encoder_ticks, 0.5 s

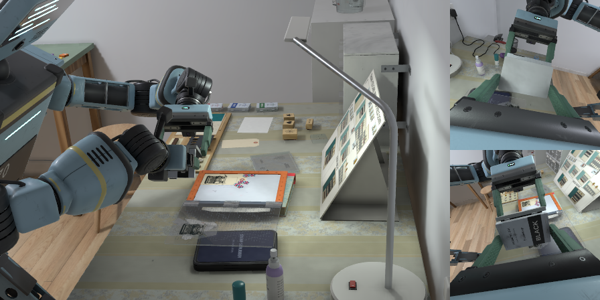R joints 122 43 -90 103 -50 44 134, 511 -30 253, 0 85 -53, 100 0 0, 96. L joints 91 41 -52 104 111 -60 -39, 511 50 252, 0 -90 -43, -100 -1 0, 98. Torso joints 373. Base. Camera 875 -1213 808, -19 90 -40, 98 17 -7
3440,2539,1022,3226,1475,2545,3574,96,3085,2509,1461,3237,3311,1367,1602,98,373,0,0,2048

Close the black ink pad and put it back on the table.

3266,2567,1181,3254,1622,2454,3406,80,2973,2489,1552,3261,3420,1477,1500,80,372,0,0,2048
